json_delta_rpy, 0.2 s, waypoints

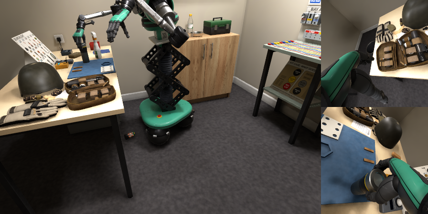R 621 -142 888, 1 1 -100, 38 93 1, 53, tips 15 15 124, 24 82 125, 6 83 125, -10 40 59, -21 40 54. L 346 478 1032, 0 1 -100, -85 -53 -1, 96, tips 15 12 123, 21 -106 124, 4 -106 125, -12 -107 122, -28 -104 102. Base. Camera 388 1541 1207, -19 -84 -51, -97 25 -5

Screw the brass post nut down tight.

{"right": {"position": {"x": 0.0, "y": 0.0, "z": 30.0}, "rotation": {"roll": -0.1, "pitch": 0.1, "yaw": 7.8}, "grip": 0.39, "thumb": {"thumb_x": 1.0, "thumb_y": 16.9, "thumb_z": -2.7}, "index": {"index_x": -0.9, "index_y": -8.8, "index_z": -0.8}, "middle": {"middle_x": 0.0, "middle_y": -9.8, "middle_z": -1.8}, "ring": {"ring_x": 0.0, "ring_y": 1.0, "ring_z": -1.6}, "little": {"little_x": 0.2, "little_y": 0.5, "little_z": -1.0}}, "left": {"position": {"x": -0.2, "y": -1.0, "z": 0.4}}, "base": {"forward": 0.1, "left": 0.0, "turn_left": 0.0}}
